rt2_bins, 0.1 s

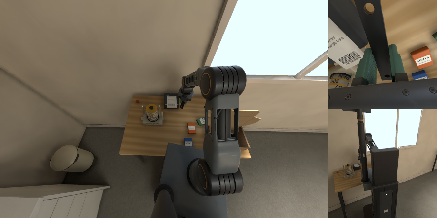R 513 147 127, -1 -1 -100, -14 -99 1, 23. Base. Head 13 58. Camera 8 182 782, 52 12 -85, 23 -97 0

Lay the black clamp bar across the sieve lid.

0 126 137 136 128 129 113 218 128 128 128 128 128
